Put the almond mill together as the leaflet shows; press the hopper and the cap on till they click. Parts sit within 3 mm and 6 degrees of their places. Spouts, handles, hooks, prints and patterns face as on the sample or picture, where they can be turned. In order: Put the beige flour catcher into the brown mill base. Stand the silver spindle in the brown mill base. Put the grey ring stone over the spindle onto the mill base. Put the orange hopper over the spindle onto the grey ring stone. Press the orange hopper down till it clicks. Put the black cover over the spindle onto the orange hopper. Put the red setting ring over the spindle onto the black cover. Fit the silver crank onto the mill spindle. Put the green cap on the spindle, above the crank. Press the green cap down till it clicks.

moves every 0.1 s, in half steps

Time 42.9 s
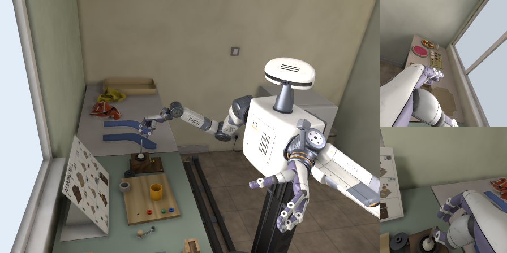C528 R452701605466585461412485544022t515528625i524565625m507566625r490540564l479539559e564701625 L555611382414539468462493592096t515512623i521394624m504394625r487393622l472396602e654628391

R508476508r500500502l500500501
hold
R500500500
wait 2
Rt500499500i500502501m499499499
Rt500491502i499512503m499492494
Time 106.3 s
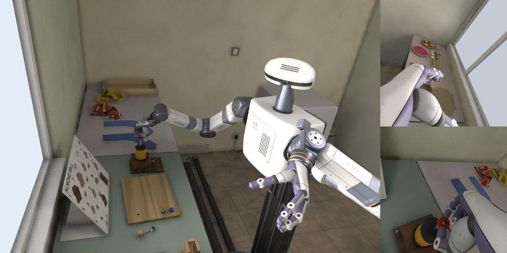C528 R447709599492599489420500560009t517529606i518563608m506544568r490541560l478541555e540695621 L555611382414539468462493592096t515512623i521394624m504394625r487393622l472396602e654628391

R500506500
R500510500
R500512498
R498510498
R500510500
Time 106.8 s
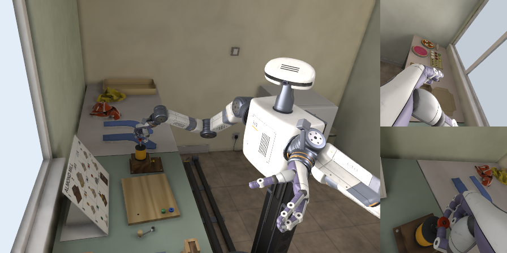C528 R447711599492599489420500560009t517529606i518563608m506544568r490541560l478541555e541696621 L555611382414539468462493592096t515512623i521394624m504394625r487393622l472396602e654628391

R500510500
R500508500
hold
hold
hold
R500510500
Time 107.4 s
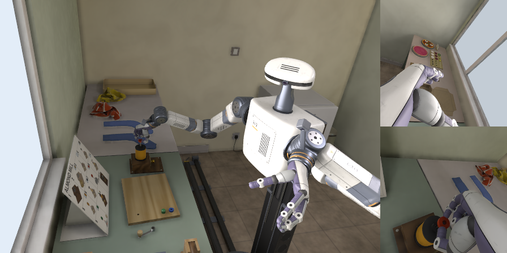C528 R447712599492599489420500560009t517529606i518563608m506544568r490541560l478541555e541696621 L555611382414539468462493592096t515512623i521394624m504394625r487393622l472396602e654628391

R500520500
R502526500
R502526500e512504502
R500522500e510502504
R498514502
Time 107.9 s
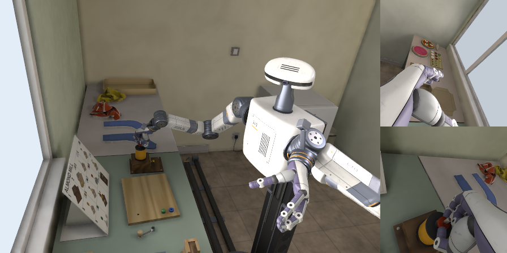C528 R447718599492599489420500560009t517529606i518563608m506544568r490541560l478541555e543698621 L555611382414539468462493592096t515512623i521394624m504394625r487393622l472396602e654628391

R500508502i500499500
R500504500t500499500i500501500
Rt500496501i500503500
Rt499494501i499505500
Rt499490501i499511499m500500503r500500502l500500502
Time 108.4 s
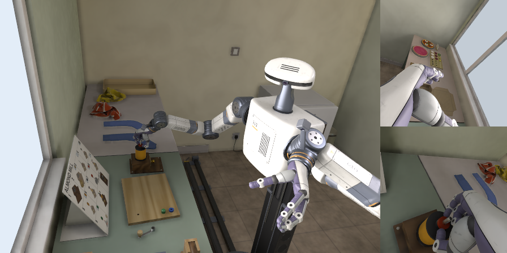C528 R447719599492599489420500560015t517524607i517567608m506544568r490541560l478541555e544698621 L555611382414539468462493592096t515512623i521394624m504394625r487393622l472396602e654628391

R500498500t499495500i499508499m500500504r500500503l500498503
R500490500m500500505r499500503
R500478500l501499503
R500458500m500500502r500500502
R500442500i500499500m500500501r500500502
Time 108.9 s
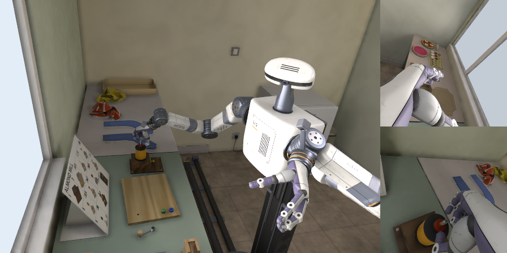C528 R447713599492599489420500560023t516521607i516574607m506543574r490541564l479539559e542697621 L555611382414539468462493592096t515512623i521394624m504394625r487393622l472396602e654628391

R500442500l500500501
R500454500r500499501
R500474500r500499501
hold
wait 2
Rt501500501i500501502m500500501
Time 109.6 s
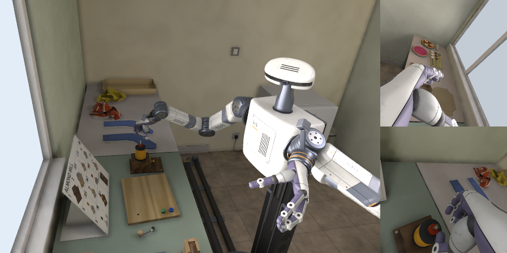C528 R447705599492599489420500560022t516521607i517573607m506543574r490540566l479539560e539694622 L555611382414539468462493592096t515512623i521394624m504394625r487393622l472396602e654628391

Rt501495508i500508511m499501512
Rt503484516i501520517m498513534
Rt500474515i505528513m499544547
Rt499474509i507522506m501558538
Rm502549517
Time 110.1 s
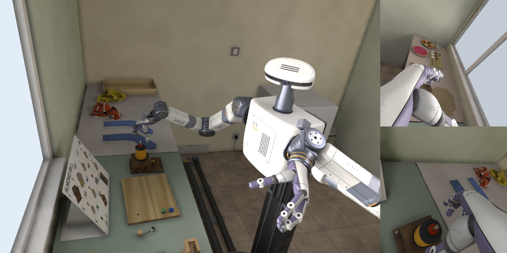C528 R447706599492599489420500560088t517493624i522604625m505590626r490540566l479539560e539694622 L555611382414539468462493592096t515512623i521394624m504394625r487393622l472396602e654628391

Rt498493500i503504500m502526502
Rt498496499
hold
hold
R500504488498496500500t500512501i500488500m500488500
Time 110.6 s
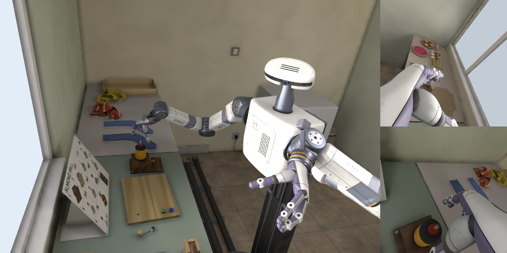C528 R447706599492599489420500560096t515488623i523604625m507605625r490540566l479539560e539694622 L555611382414539468462493592096t515512623i521394624m504394625r487393622l472396602e654628391

R503508470496492502500t500517501
R508514442494484502500t500515501i500489500m500488500
R511520420492478502500t500512500i501489500m500488500
R513524404490474500500t500513500i500487500m500488500
R514528396488472500500t500513500i500489500m500488500e501520474
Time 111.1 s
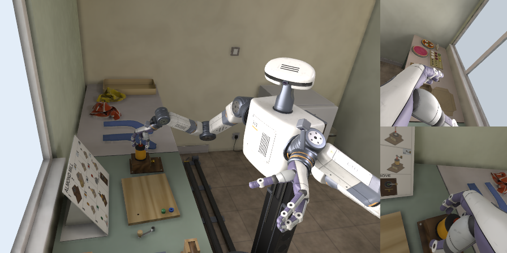C528 R450710580494598481411503545056t515512624i524582625m506584625r490540566l479539560e539698618 L555611382414539468462493592096t515512623i521394624m504394625r487393622l472396602e654627391

R514528394488472502500t500505500m500492500
R514528396488472502500t500503500i500499500m500498500r500500499l500500499
R514528394488472500500t500502500i500496500m500496500r500500501l501500500
R514526394488472500500t500503500m500496500
R514526394488472502500i500498500m500497500r500500501
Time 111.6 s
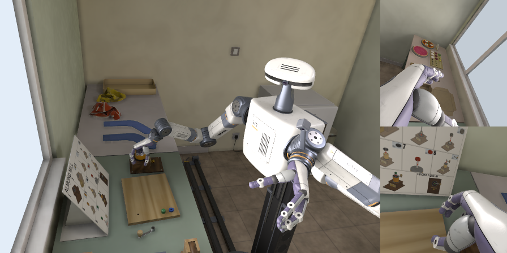C528 R453716556499596472403506524044t515517624i523576625m506577625r490540566l479539560e539703609 L555611382414539468462493592096t515512623i521394624m504394625r487393622l472396602e654627391

R514528394488472502500i500498500m500498500
R514528396488472502500t500504500i500497500m500498500r500500499l500500499
R514528396488472502500t500501500i500499500m500499500r500500499l499500500
R514528396488470502500r499500500
R512528396488472502500r500500501
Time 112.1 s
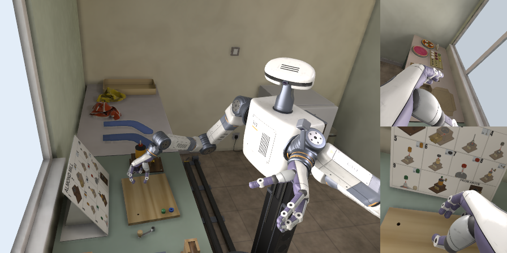C528 R457724526507592462400505496040t515520624i523575625m506575625r490540566l478539560e538708598 L555611382414539468462493592096t515512623i521394624m504394625r487393622l472396602e654627391

R512528396488472500500t500499500l501500500
R514528394488472500500l501500500
R514526396488472502500
R514528396488472502500
R512528396488472502500
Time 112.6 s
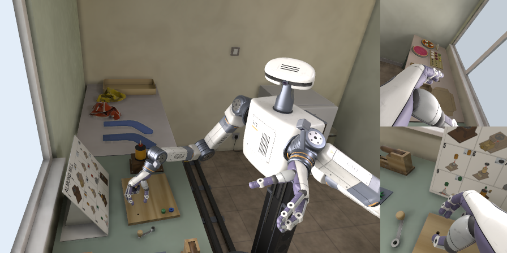C528 R460730502516589457404504473040t515519624i523575625m506575625r490540566l479539560e534709585 L555611382414539468462493592096t515512623i521394624m504394625r487393622l472396602e654627391

R512528396488474502500
R511524406490476502500
R511520422492480502500
R508514446494486500500
R505508466496490500500
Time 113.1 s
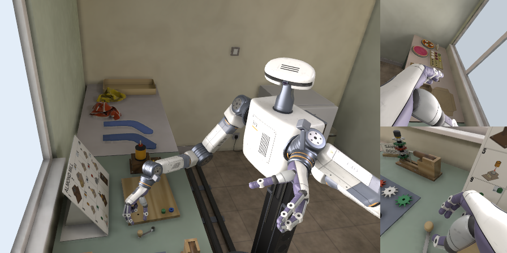C528 R463736480525585454411501454040t515519624i523575625m506575625r490540566l479539560e531708572 L555611382414539468462493592096t515512623i521394624m504394625r487393622l472396602e654627391

R500504486
R500502496
R500500500
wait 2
R502508496
R506516490
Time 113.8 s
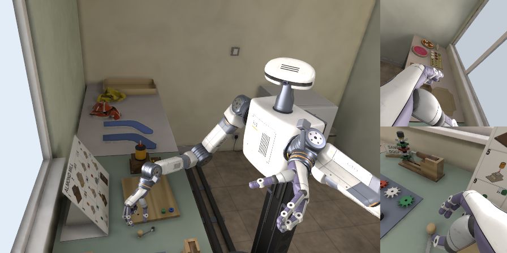C528 R463736478525585453412500453040t515519624i523575625m506575625r490540566l479539560e530708571 L555611382414539468462493592096t515512623i521394624m504394625r487393622l472396602e654628391

R511528482
R513536478t500505500i500495500m500495500e500500496
R511536480
R506530486t500501500i500499500m500499500
R504522490t500505499i500498499m500498499r500500499l500500499
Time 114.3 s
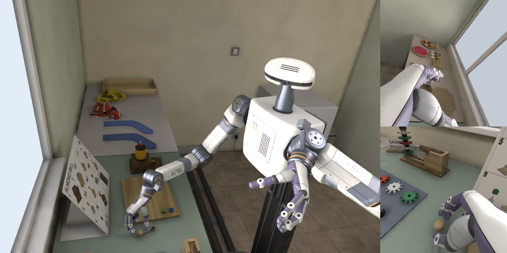C528 R466744474525585454412500453033t515523625i523571625m506571625r490540566l479539560e531709569 L555611382414539468462493592096t515512623i521394624m504394625r487393622l472396602e654628391

R502514496t500500499i500499500m500499500l500501500
Rt500504499i500497499m500497499l500500499
R500502500t500507499i500496500m500496499r500500497l501500498
Rt500502500m500496500r500500501l501500500
Rt500502501i500497501m500497501r500500501l500500501
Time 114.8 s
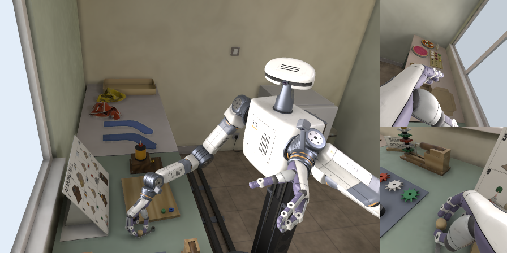C528 R466746473525585453412500453023t515529623i523567625m506567624r490540564l479539558e531709568 L555611382414539468462493592096t515512623i521394624m504394625r487393622l472396602e654628391

Rt500501501i500497500m500497501
Ri500496500m500496500
Rt500504500i500495500m500495500
Rt500504500i500496500m500498500
Rt500499500i500495500m500501500
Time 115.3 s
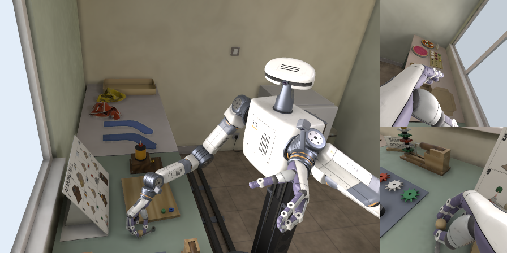C528 R466746473525585453412500453018t515529625i524562626m506563626r490540566l478539560e531709568 L555611382414539468462493592096t515512623i521394624m504394625r487393622l472396602e654628391

Rt500503499i500499499m500498499
Rt500507498i500497499m500495498r500500498l501500498
Ri500499499m500496499r500500497
Rl501500497
R500494500i499498499r500500497
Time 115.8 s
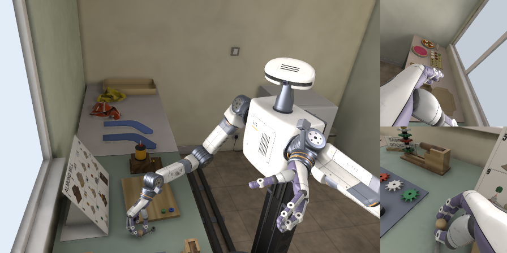C528 R466746473525585454412500453017t515530624i524561625m507563625r490540563l479539557e531709568 L555611382414539468462493592096t515512623i521394624m504394625r487393622l472396602e654628391

R500488500r500500497l500500498
R500472500r500500497l500500498
R500462500l500501498
R500460500r500501498l500501498
R500470500t501507499m500496499
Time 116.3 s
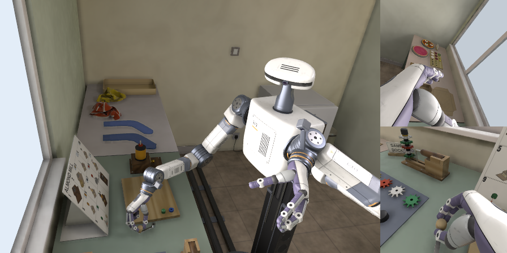C528 R466739473525585453412500453017t515530624i523561625m507563625r490540560l479540554e530708569 L555611382414539468462493592096t515512623i521394624m504394625r487393622l472396602e654628391

R500484500t501507498r500501498l500501498
hold
Rm499496498r499501499
Rt501507498r499501499
Ri500497499
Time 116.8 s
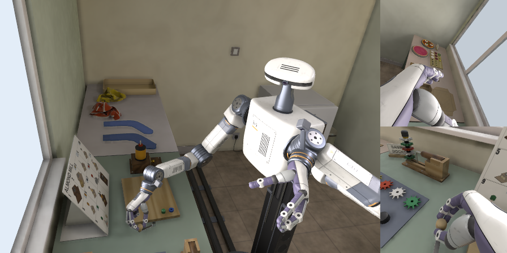C528 R466738473525585454412500453017t516530624i523561625m506562625r490542558l478541552e530708569 L555611382414539468462493592096t515512623i521394624m504394625r487393622l472396602e654628391

R500496506500502500500t500508498r500501499l500501499
R499492518500508500500r500501499
R497486540500516500500
R492476566500526500500m500496499r500501499
R489468586500534500500
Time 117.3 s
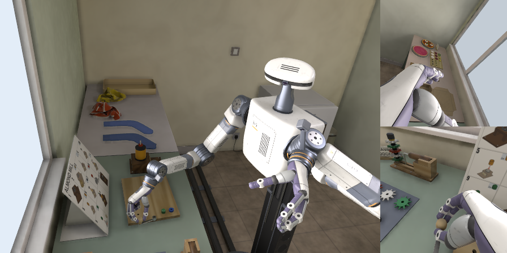C528 R465735480520585451407500462016t515530624i524561625m506562625r490543557l478542551e533710574 L555611382414539468462493592096t515512623i521394624m504394625r487393622l472396602e654628391

R489466596500538500500
R489464598500538500500
R489464596500538500500
R489464596500540500500
R489466596500540500500
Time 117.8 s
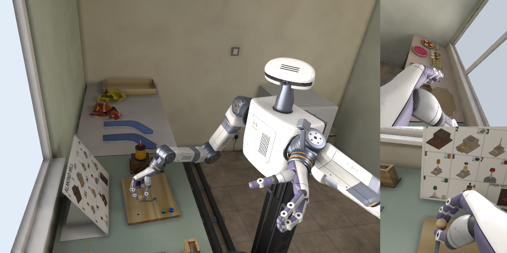C528 R462726505502585447400500495016t515530624i524561625m506563625r490543556l478542551e543713585 L555611382414539468462493592096t515512623i521394624m504394625r487393622l472396602e654628391

R487464596500538500500
R487464596500538500500
R487464596500540498500
R489466596500540498500e513500520
R489464596500540500500e509498520
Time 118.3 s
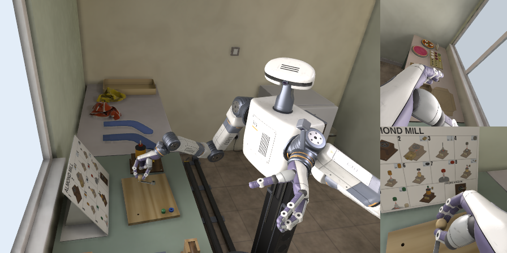C528 R457716532483585450406500533016t515530624i524561625m506563625r490543556l478542551e549714591 L555611382414539468462493592096t515512623i521394624m504394625r487393622l472396602e654628391

R487464596502540500500i499497500m500495498
R487464596502540500500
R487466594500538500500
R487464594500538500500
R487464594500540498500
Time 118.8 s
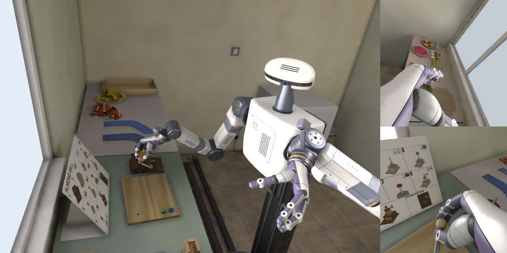C528 R454706556466585458422500563016t515530624i523561625m506562625r490543556l478542551e550714594 L555611382414539468462493592096t515512623i521394624m504394625r487393622l472396602e654628391

R487464594502540500500e484490509
R487468594502540500500e484490513
R487472594500538500500e482490511
R487476596500540500500e482490507
R487482596500540500500e482490509
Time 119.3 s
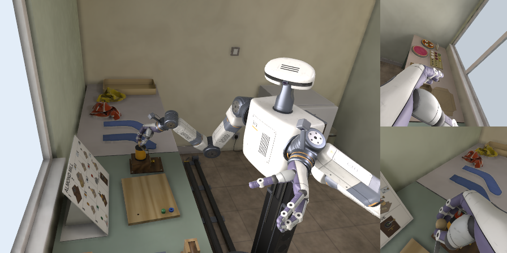C528 R450699581454585472449500586016t515530624i523561625m506562625r490543556l478542551e546712597 L555611382414539468462493592096t515512623i521394624m504394625r487393622l472396602e654628391

R485488598500540500500e484488509
R485494598500538498500e484488509
R485496600502540500500e482488511
R485500598502540500500e482488511
R487502594502538500500e482488509
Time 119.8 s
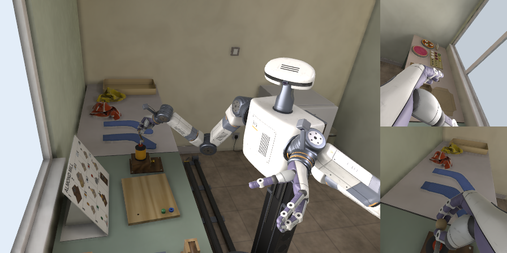C528 R446698604448585488477500597016t515530624i523561625m506562625r490543556l478542551e541709600 L555611382414539468462493592096t515512623i521394624m504394625r487393622l472396602e654628391

R489506576500530500500e486490508
R495518542500518500500
R498518514
R500512502
R500502500
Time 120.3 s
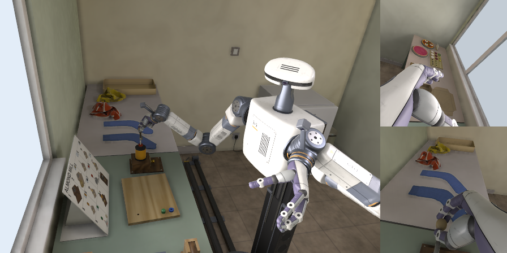C528 R445701615447585495491500600016t515530624i523561625m506562625r490543556l478542551e540708600 L555611382414539468462493592096t515512623i521394624m504394625r487393622l472396602e654627391

hold
hold
R494502498502500496500
R492506498504498492500
R492508498504498492500
R498510500
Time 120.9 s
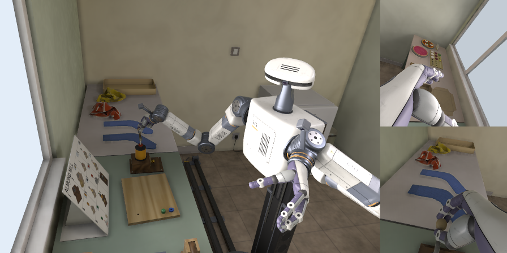C528 R444702614451587497491498600016t515530624i523561625m506562625r490543556l478542551e539707600 L555611382414539468462493592096t515512623i521394624m504394625r487393622l472396602e654627391

R500512500
R502516500
R500512500
hold
hold
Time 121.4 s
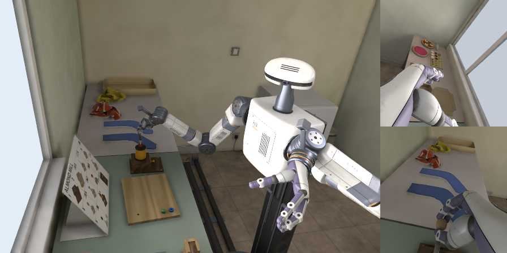C528 R443705615451587497491498600016t515530624i523561625m506562625r490543556l478542551e540708600 L555611382414539468462493592096t515512623i521394624m504394625r487393622l472396602e654627391

hold
R502508498
R502516498
R502520500
R500516500498500500500
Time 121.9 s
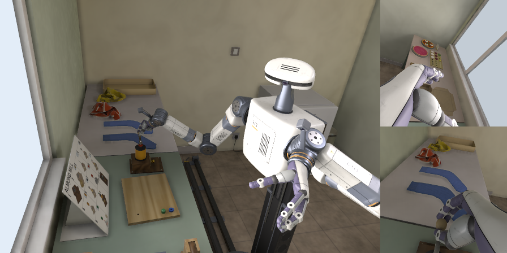C528 R444707614451587497491498600016t515530624i523561625m506562625r490543556l478542551e541709600 L555611382414539468462493592096t515512623i521394624m504394625r487393622l472396602e654627391

R500512502490500498500
R500512504484500497500t500506499m500496498
Rt500502500i500499500m500499500
Rt500499500i500501500m500501500
Rt500497500i500504500m500504500
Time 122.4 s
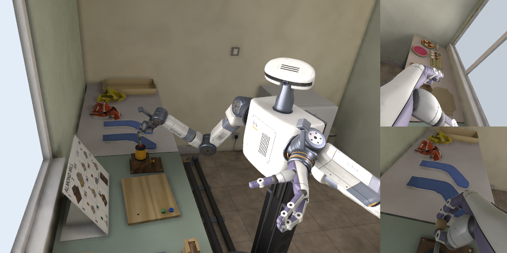C528 R444710615452587490491506599019t515529624i524562626m506563626r490543556l478542551e541709599 L555611382414539468462493592096t515512623i521394624m504394625r487393622l472396602e654627391

Rt500495500i500505500m500505500
Rt500487500i500515500m500514500r500498503l500498503
Rt500491500i500512500m500511500r500499503l500499503
Rm500507500r500498507l500499504
hold
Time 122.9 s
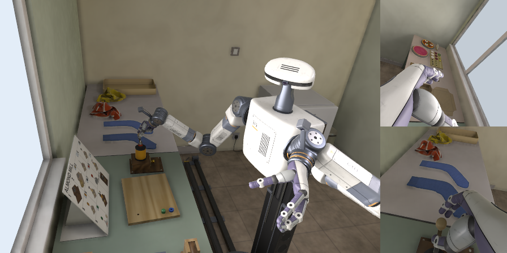C528 R444710615452587490491506599043t515518624i524576626m506576625r490541561l478541555e541709599 L555611382414539468462493592096t515512623i521394624m504394625r487393622l472396602e654627391

Rr500500504l501498504
Rr500500502
Rr500500502l501499503
hold
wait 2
R500492500
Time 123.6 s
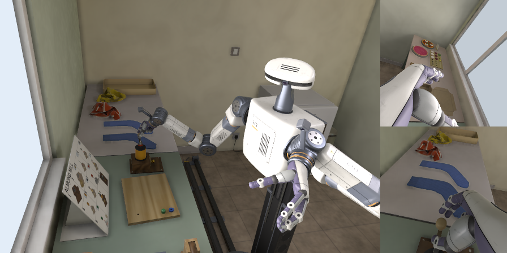C528 R444710615452587490491506599043t515518624i524576626m506576625r490541565l479539559e541709599 L555611382414539468462493592096t515512623i521394624m504394625r487393622l472396602e654627391

R500480500
R500456500e478484509
R500440500e470478511
R500442500e468478509
R500456500498500498500
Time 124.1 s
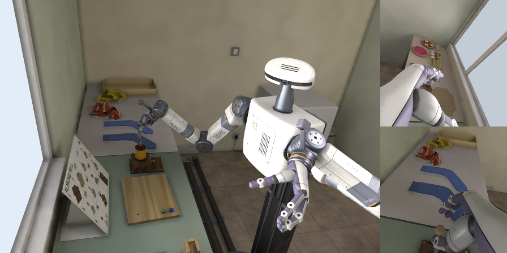C528 R444698615452587490491506599043t515518624i524576626m506576625r490541565l479539559e536706600 L555611382414539468462493592096t515512623i521394624m504394625r487393622l472396602e654628391

R500476500
R500490500
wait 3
Rt500499500i500501500m500499500
Rt500493501i499509501m500490495
Rt500482501i496519501m499475479
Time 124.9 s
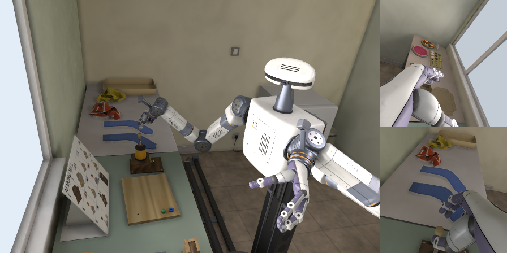C528 R444696615453587490491506599045t515516625i523578626m506574625r490541565l479539559e534705601 L555611382414539468462493592096t515512623i521394624m504394625r487393622l472396602e654628391

Rt500475499i493525499m500469459
Rt500477498i494519498m500479460
Ri495511497m501492471
Rm501499490
Rm500500495
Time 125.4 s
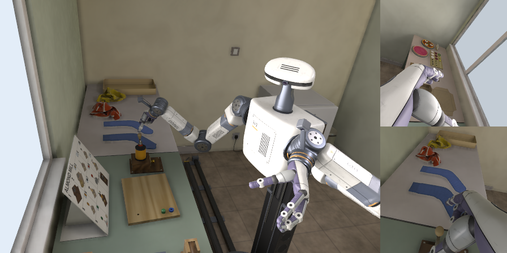C528 R444696615453588490491507599071t515488623i515606624m506543577r490541565l479539559e534705601 L555611382414539468462493592096t515512623i521394624m504394625r487393622l472396602e654628391

hold
R502500494t500516502i500488502m500500498
R509500480500496502500
R522500455502490502500t500514501i500487501
R534500429502484502500t500509500i500489500
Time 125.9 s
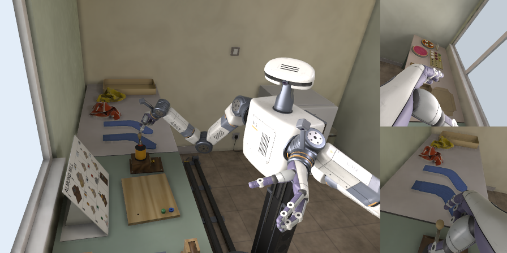C528 R447696609452587488486506599048t515504625i515592626m506543575r490541565l479539559e536706599 L555611382414539468462493592096t515512623i521394624m504394625r487393622l472396602e654628391

R543504409502480500500t500509500i500489500e531522483
R547508400500478500500t500511500i500489500e535524481
R549516400500476502500t500509500i500489500e541526479
R547526400500476502500t500508500i500489500e545528478
R547534402500476502500t500507500i500495500e551526478
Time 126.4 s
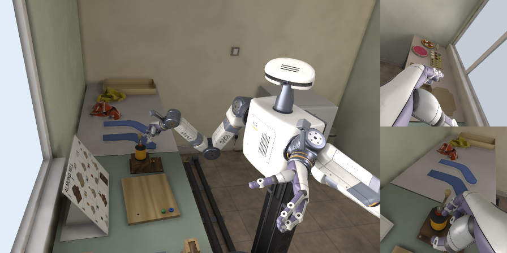C528 R459700583454587480467504594026t515517625i515574626m506543575r490541565l479539559e545712594 L555611382414539468462493592096t515512623i521394624m504394625r487393622l472396602e654627391

R545542404500476502500t500501500i500496500e555524480
R545546406500476502500t500500499e559522482
R545550406500476502500t500504499i500493499m500500498e557518484
R545550406500476502500t500503500i500499500m500501500e555516486
R545550406500478502500t500502500e552512488
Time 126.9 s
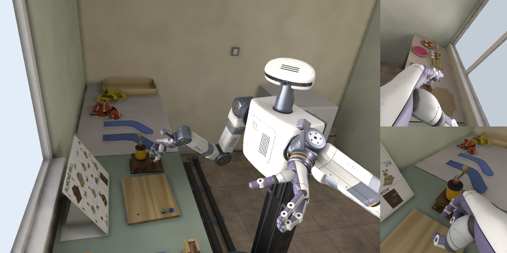C528 R470712559457586472448503586020t515522624i515570625m506543574r490541565l479539559e559718590 L555611382414539468462493592096t515512623i521394624m504394625r487393622l472396602e654627391

R545550406500476502500m500500501e548510488
R545550404500476502500e546508488
R545550406500476502500e538506491
R545550406500476502500e522500505
R545550406500476502500e510498510
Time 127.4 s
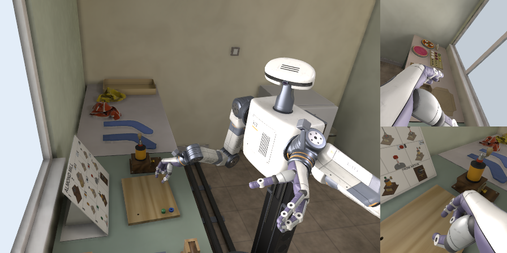C528 R482724534462585464432501573021t515522624i515572626m506543574r490541565l479539559e569719588 L555611382414539468462493592096t515512623i521394624m504394625r487393622l472396602e654627391

R543550405500476502500e508500500
R541548411500478502500e512504488
R539542419500480502500e496502496
R530532437500484500500e482498503
R519522459500490500500e486498504
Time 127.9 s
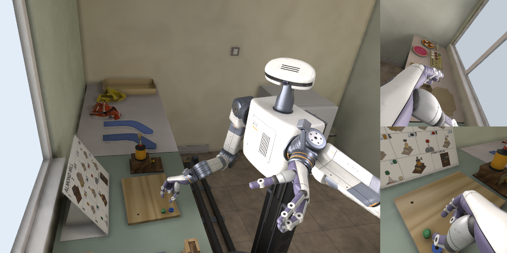C528 R492735514467585458421500561021t515522624i515572626m506543574r490541565l479539559e569720587 L555611382414539468462493592096t515512623i521394624m504394625r487393622l472396602e654627391

R511514478498494500500
hold
hold
hold
hold
R496508496
